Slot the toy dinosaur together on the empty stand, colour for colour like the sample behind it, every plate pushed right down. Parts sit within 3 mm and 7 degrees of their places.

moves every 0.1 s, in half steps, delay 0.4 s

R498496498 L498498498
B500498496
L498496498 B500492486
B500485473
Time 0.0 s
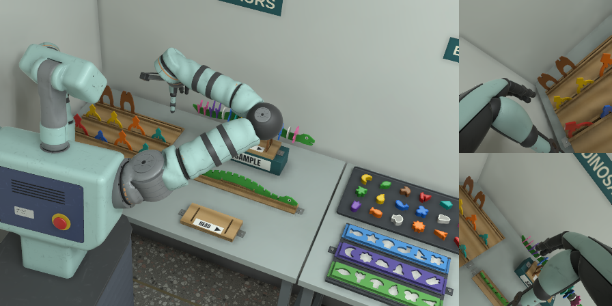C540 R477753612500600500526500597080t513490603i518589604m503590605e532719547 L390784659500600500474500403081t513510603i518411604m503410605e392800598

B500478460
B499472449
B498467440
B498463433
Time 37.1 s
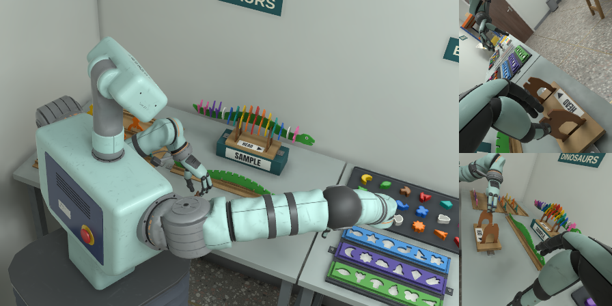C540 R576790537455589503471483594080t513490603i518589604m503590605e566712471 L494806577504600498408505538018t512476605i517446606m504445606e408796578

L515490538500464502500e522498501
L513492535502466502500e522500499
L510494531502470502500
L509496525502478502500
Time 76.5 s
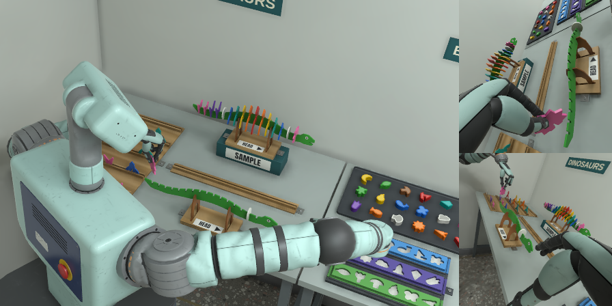C540 R569790514455589502471483594080t513490603i518589604m503590605e559712448 L464788586498600500408498460000t513468605i514456606m505463556e376774577

L597494459500530498500e602502494
L597496459500530498500e601498489
L599496459500532498500e601494483
L597500459500532498500e598492477
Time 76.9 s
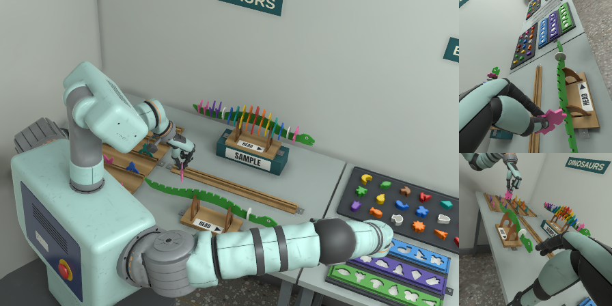C540 R569790514455589502471483594080t513490603i518589604m503590605e559712448 L485785577496600499401496483000t513468605i514456606m505463556e399775582

L597504459498530498500e595488471
L593508459498528498500e588486466
L586514462500528498500
L572520468502524498500
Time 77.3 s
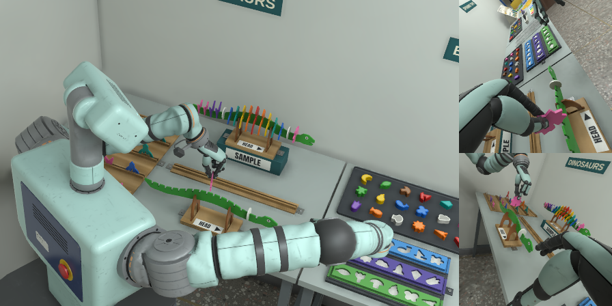C540 R569790514455589502471483594080t513490603i518589604m503590605e559712448 L507785568496600500400496507000t513468605i514456606m505463556e422774581

L557524474502518498500
L536530483500512498500
L519532491500506498500
L505530495
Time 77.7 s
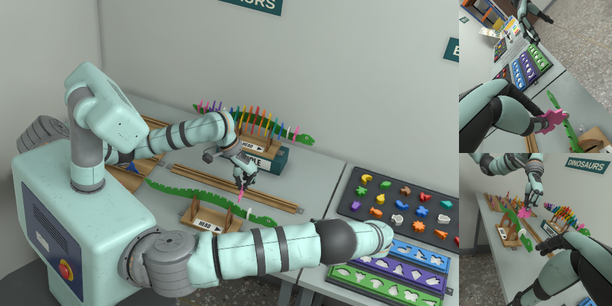C540 R569790513455589502471483594080t513490603i518589604m503590605e559712448 L528788560495600500404496529000t513468605i514456606m505463556e441770574

L500522498
L498510500500500498500
hold
hold
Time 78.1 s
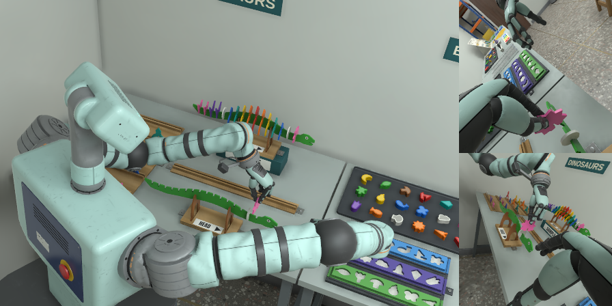C540 R569790513455589502471483594080t513490603i518589604m503590605e559712448 L537795556496600500408496538000t513468605i514456606m505463556e448769569

hold
hold
hold
hold
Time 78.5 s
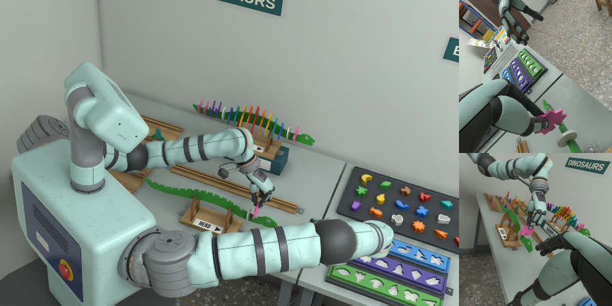C540 R569790513455589502471483594080t513490603i518589604m503590605e559712448 L538798556496600500408497538000t513468605i514456606m505463556e448771568

L494498501
hold
hold
Lt502492497i501506498
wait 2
L498500498499496496500
L498504498499490492500
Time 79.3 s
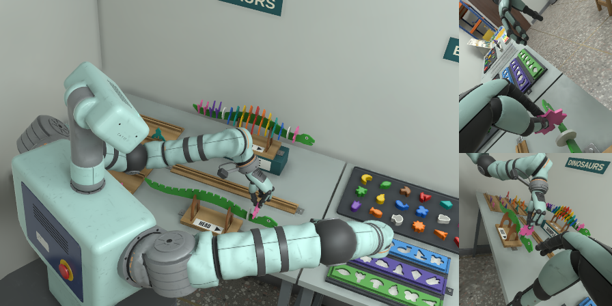C540 R569790513455589502471483594080t513490603i518589604m503590605e559712448 L537798556496600500408497538000t513468605i514456606m505463556e447771568

L496510499
L496514501499498496500
L496514501
L498512500
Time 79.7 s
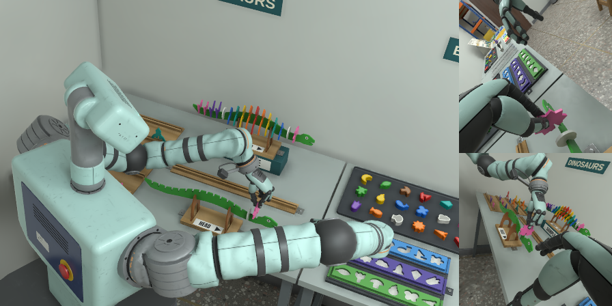C540 R569790513455589502471483594080t513490603i518589604m503590605e559712448 L538798556497600500407498537000t513469605i514457605m505463556e447772568

L498508500
L496502499
L496500499
hold
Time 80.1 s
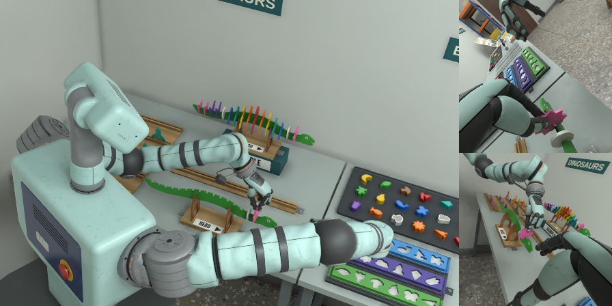C540 R569790513455589502471483594080t513490603i518589604m503590605e559712448 L537802556501600500406501534000t513469605i514457605m505463556e445774567

hold
hold
hold
L498500500500500502500
